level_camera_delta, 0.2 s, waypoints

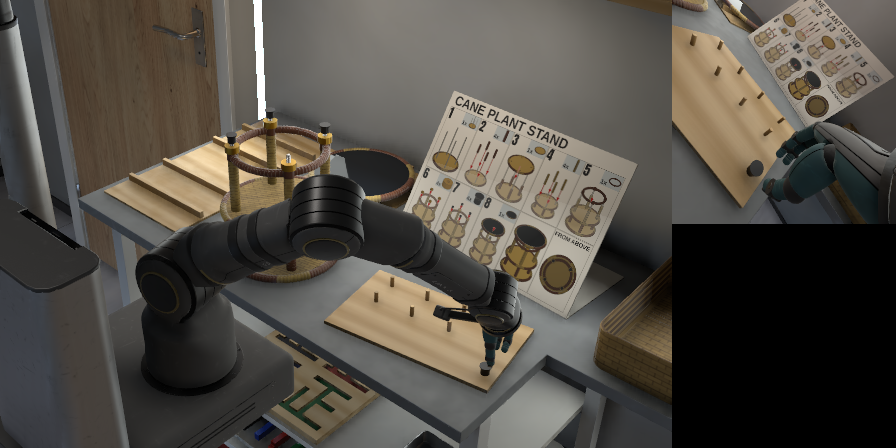R 265 947 1112, 0 100 0, 47 0 88, 30, tips 13 18 104, 18 61 106, 4 61 105. Base. Camera 1005, 0 53 84, 100 -1 0

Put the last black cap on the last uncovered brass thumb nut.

R493510504500500500501t500499501i500501500m500500500 B500500500
